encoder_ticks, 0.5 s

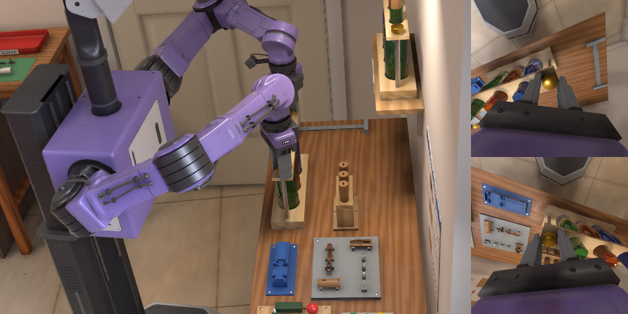R joints 121 9 74 94 92 94 -166, 422 52 176, 0 0 -100, -57 82 0, 33. L joints -55 105 -110 126 65 119 165, 393 285 177, 0 0 -100, 42 91 0, 34. Torso joints 638. Base. Camera 794 -1325 1288, -26 76 -60, 96 23 -13
3424,2154,2887,3117,3096,3119,161,33,1422,3237,795,3482,2786,3397,3926,34,638,0,0,2048

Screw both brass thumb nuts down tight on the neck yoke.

3424,2155,2886,3117,3096,3119,193,0,1424,3238,792,3481,2787,3396,3890,0,638,0,0,2048
